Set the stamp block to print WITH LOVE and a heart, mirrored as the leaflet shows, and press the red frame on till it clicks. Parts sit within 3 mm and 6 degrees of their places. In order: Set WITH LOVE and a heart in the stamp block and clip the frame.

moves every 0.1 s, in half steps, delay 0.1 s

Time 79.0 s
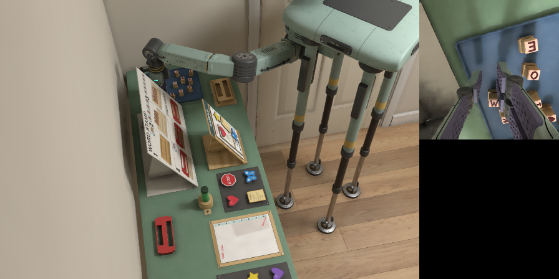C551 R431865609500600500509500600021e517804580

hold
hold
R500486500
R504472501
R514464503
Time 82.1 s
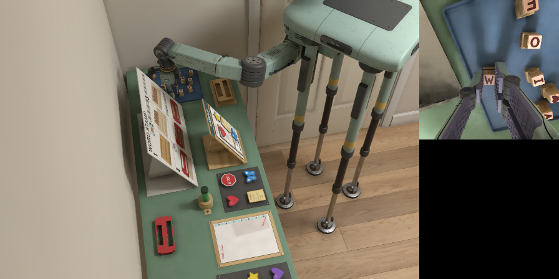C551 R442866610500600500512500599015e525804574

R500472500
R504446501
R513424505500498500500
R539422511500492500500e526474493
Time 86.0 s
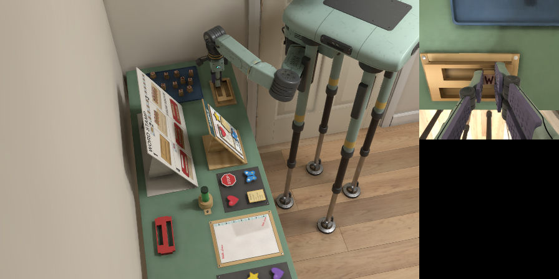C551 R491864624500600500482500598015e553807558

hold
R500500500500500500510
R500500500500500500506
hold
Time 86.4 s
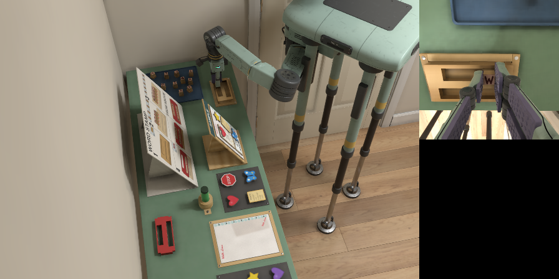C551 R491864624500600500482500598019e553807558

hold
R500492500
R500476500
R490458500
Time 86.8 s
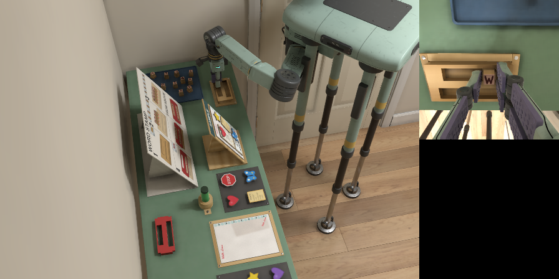C551 R491863624500600500482500598021e553806558

R473448501
R444452506500498500500
R411464508
R386480509500496500500
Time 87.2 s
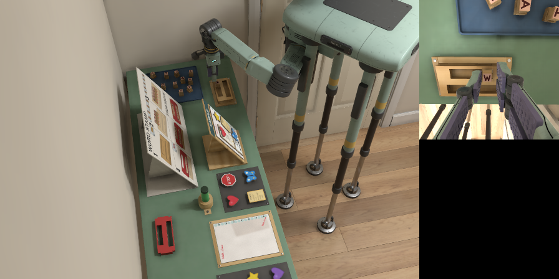C551 R482853624500600500481500598021e545801563

R378494510500496500500
R380504510500496500500
R391512508500496502500
R411522506
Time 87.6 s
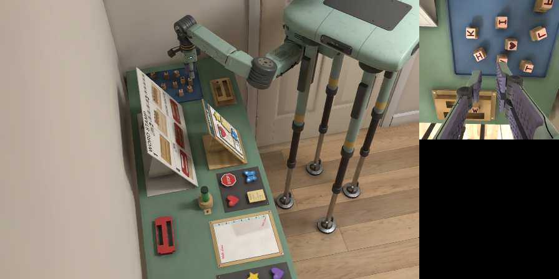C551 R457852626501600501478500598021e527802573

R432530506499498504500
R453534503500498502500
R475532501500498502500
R492522499
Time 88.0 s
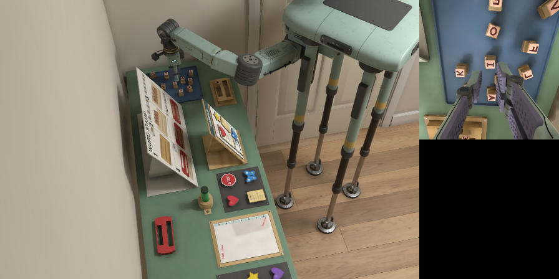C551 R444857627501600501477500597021e519805578

hold
R500502500
hold
hold
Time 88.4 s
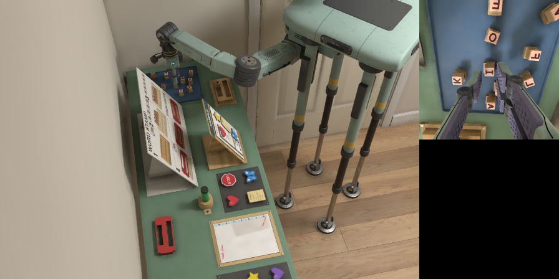C551 R444859627500600500476500597021e519806577

R498510500500502500500
R498520502
R498528502500502500500
R500526500
R500520500
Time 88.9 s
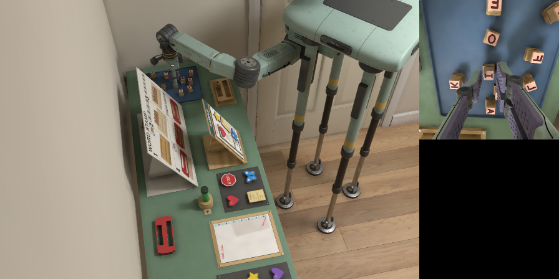C551 R444864627500600500478500598021e519808577

R500512500
R500506500
hold
hold
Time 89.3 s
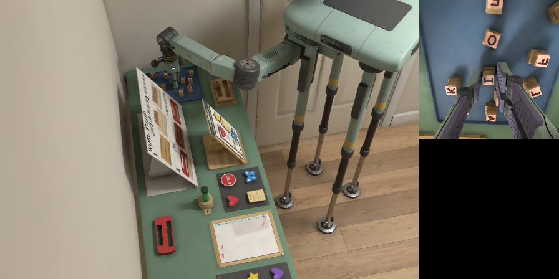C551 R444866627500600500478500598021e519809577

R500500500500500500488
hold
hold
hold
hold
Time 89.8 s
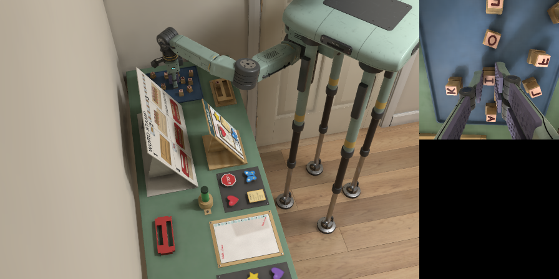C551 R444866627500600500478500598016e519809577

hold
R500498500
R500482500
R502462500
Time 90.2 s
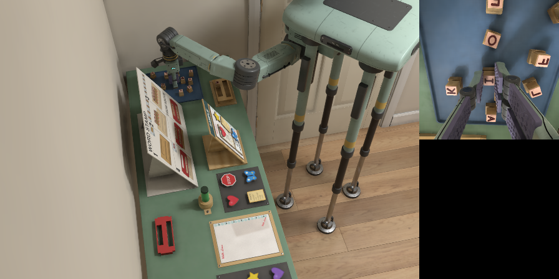C551 R444866627500600500478500597015e519808577

R502440498500506500500
R507428495500516500500
R519436485500536500500
R535458476498556500500
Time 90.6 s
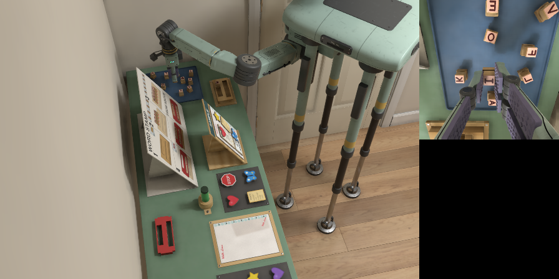C551 R445853626500600501486499599015e521803577

R555480468498568500500e540512463
R571494467500574498500e552520453
R582500473500576498500e560522450
R589500480500576498500e563516455
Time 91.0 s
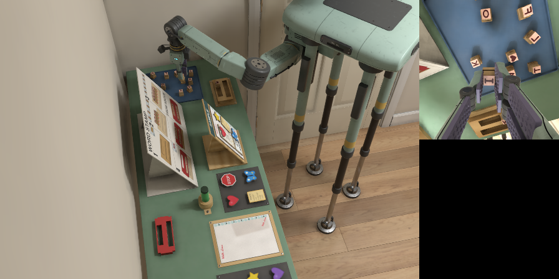C551 R457849620499600500535500594015e532806568

R590500488500576498500e570494462
R591502495500576498500e567496468
R592502499500578498500e562506471
R589506500500576498500e566498476
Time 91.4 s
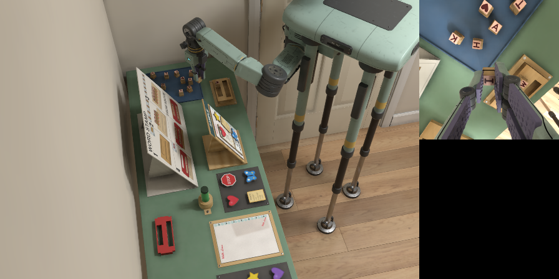C551 R476849618499600500579501561015e546806561

R577516502501566496500e555502480
R562528504500554498500
R536532503500534498500e515536486
R516528501500516498500e500536492
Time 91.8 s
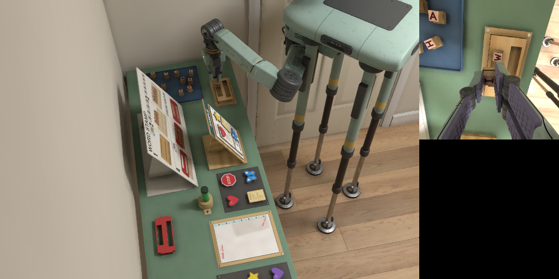C551 R491853618499600500598501522015e555810557

R504518501e494522497
Re496510499
hold
hold
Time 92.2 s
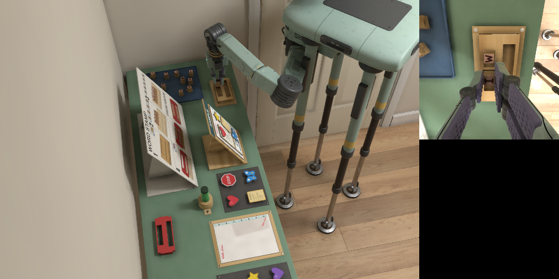C551 R492856618500600500598500518015e554813556

hold
R500504500
R500510500
R500512500
R500512500
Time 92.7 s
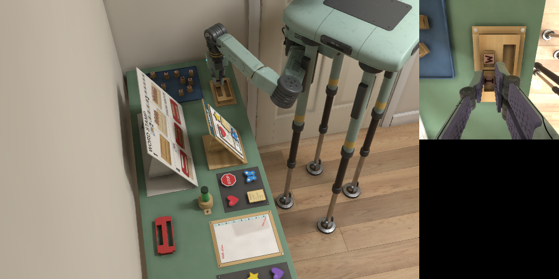C551 R492857618500600500598500518015e554814556

R500512500
R500512500
R500512500
R500512500
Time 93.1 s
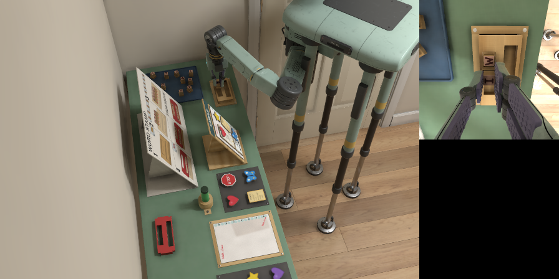C551 R492859618500600500598500518015e555815556

R500512500
R500512500
R502512502
R502510502
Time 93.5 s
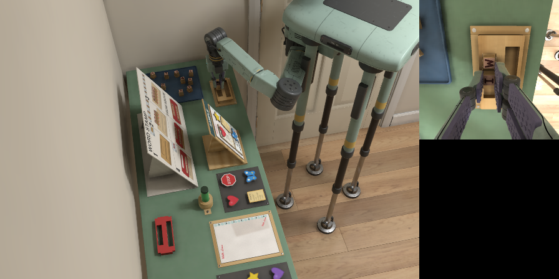C551 R492862619500600500598500518015e555816555

R500510502
R498508500
R500504500
R500502500
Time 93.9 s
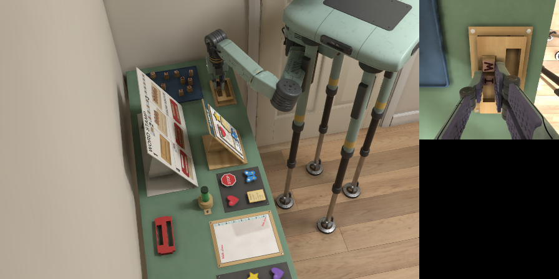C551 R492864619500600500598500518015e554817555

hold
hold
R500502500500500500510
R500502500500500500506
hold
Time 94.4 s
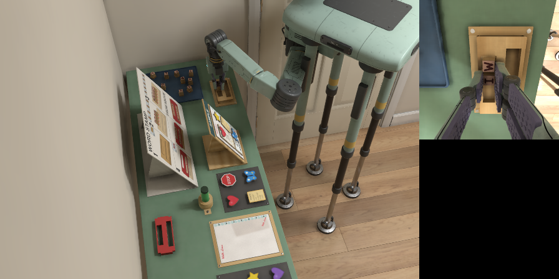C551 R492864619500600500598500518017e554817555

hold
R500490500
R500474500
R493456503500492500500e498456510
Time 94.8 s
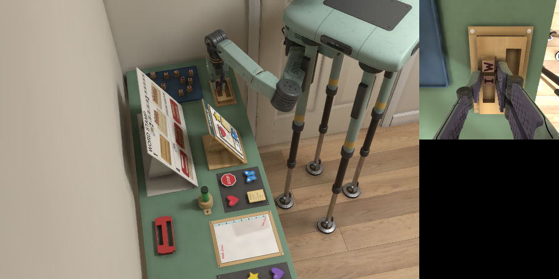C551 R492863619500600500598500518021e554816555

R484440509500480500500e491438517
R466446518500462500500
R444464528500442500500
R428486535500430500500
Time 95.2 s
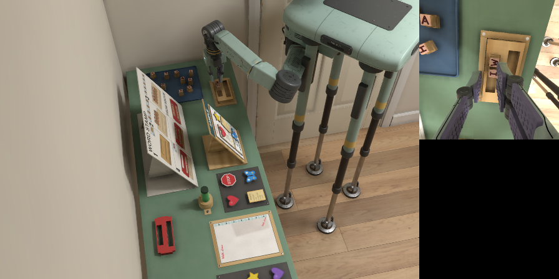C551 R487852621500600500593500537021e549804560

R419494544500424500500
R422500548500426500500
R427500555500426502500e428482550
R438502562500424502500e426504545
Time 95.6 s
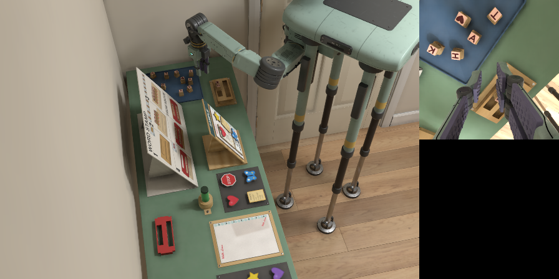C551 R470851631501600500561499579021e534797570

R453504565500424502500e435512541
R471516556500428502500e453506534
R485532538500440502500e476500520
R492540521500458502500
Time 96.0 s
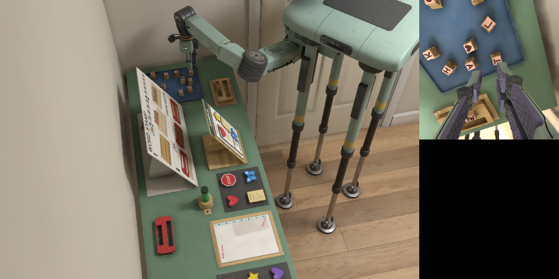C551 R462853643501600500513500599021e523798578

R496538509500476500500
R499524504
R502510500
hold
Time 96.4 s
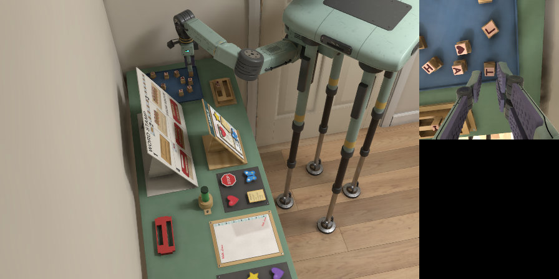C551 R461859645501600500497500600021e522799578

hold
hold
R500510500
R500520502
R500526502
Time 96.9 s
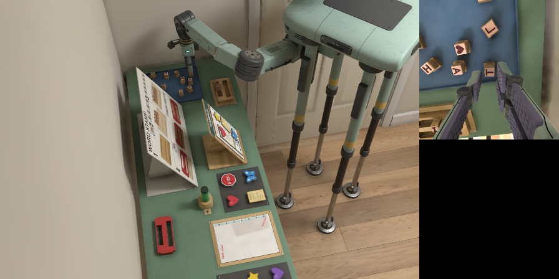C551 R461861645501600500498500600021e522800578

R500526500
R498520500
R498514500
hold
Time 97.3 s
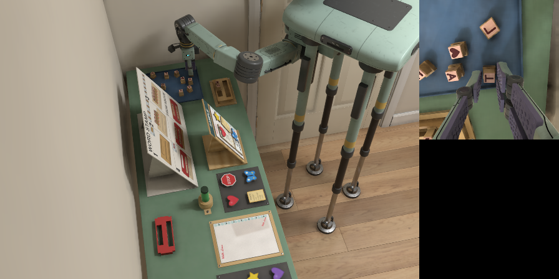C551 R461865645501600500498500600021e521802578

hold
hold
R500500500502500502488
hold
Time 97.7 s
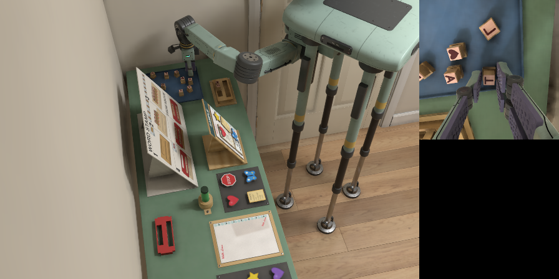C551 R461866645500600500498500600020e521802577

R500500498500500500500
hold
R500500500
hold
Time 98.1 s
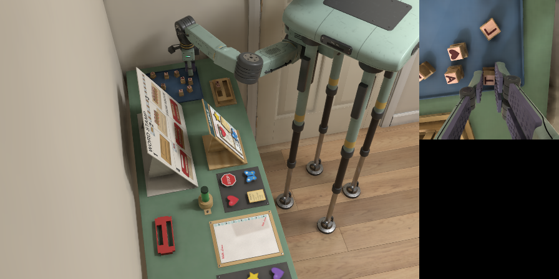C551 R461866645500600500498500600015e521802577

R500490500
R500472500
R502448498500504500500
R503428493500510500500
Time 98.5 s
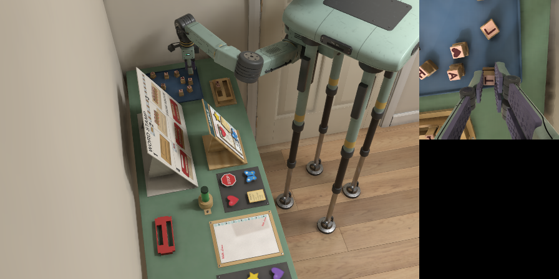C551 R461860645500600500499500600015e522800578

R510430478500528500500
R520448459500550500500
R534474439500566498500
R547490425498576498500
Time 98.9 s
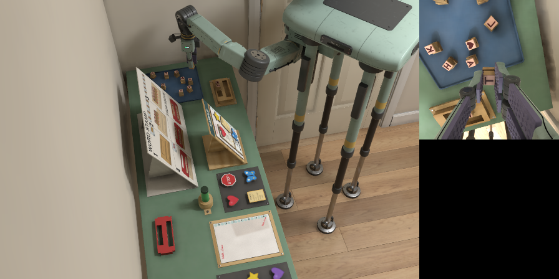C551 R465849637500600501530500595015e529799573

R557498423498578500500
R565502427500578500500
R574502432500580498500
R578502441498578498500e585512461
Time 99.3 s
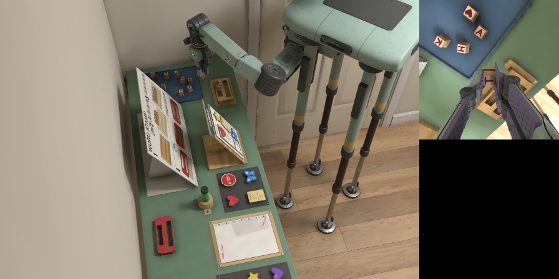C551 R479849621499600501577500563015e544807561

R574510455498572498500e571526467
R561522467498564498500e538574471
R541532479500548498500e512596478
R522534490500528498500e500574490
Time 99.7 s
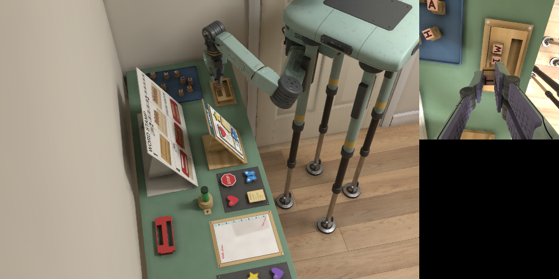C551 R492853614499600501597500523015e555819555

R509524498e494542497
hold
hold
hold
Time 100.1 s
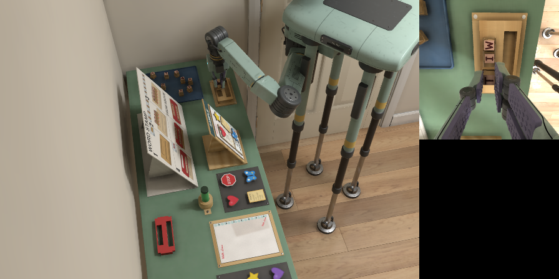C551 R493856613500600500598500518015e554824554

hold
R500506500
R500510500
R500512500500502500500e498514500
R500512500e494524501
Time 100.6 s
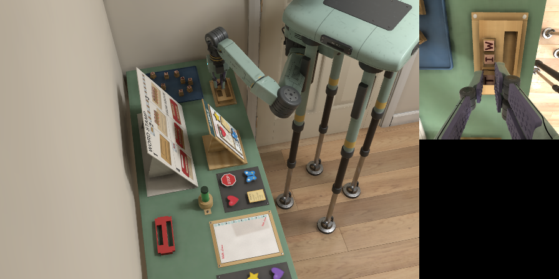C551 R493857613500600500598500518015e554826554

R500512500e496518501
R500512502e498514500
R500510500
R500512500
